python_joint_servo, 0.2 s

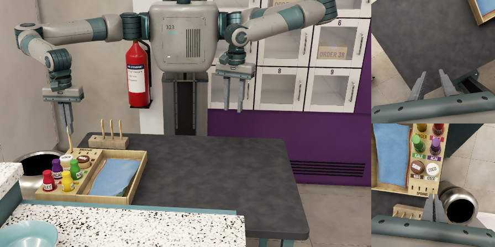R joints 91 62 -93 104 90 -87 46, 577 -406 130, 0 0 -100, -8 -100 0, 3. L joints 112 40 -110 118 -78 77 48, 529 185 199, 1 -1 -100, -43 -91 0, 38. Torso joints 712. Base. Camera 1843 41 731, -91 -2 -41, -2 100 -1
right.servo_j([1.582, 1.086, -1.630, 1.809, 1.563, -1.518, 0.802])
right.gripper.move(0.003)
left.servo_j([1.954, 0.706, -1.925, 2.056, -1.366, 1.343, 0.838])
left.gripper.move(0.038)
torso.move(0.712)
base.move(0.000, 0.000, 0.000)

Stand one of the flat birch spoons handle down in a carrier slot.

right.servo_j([1.575, 1.085, -1.632, 1.807, 1.557, -1.510, 0.801])
right.gripper.move(0.004)
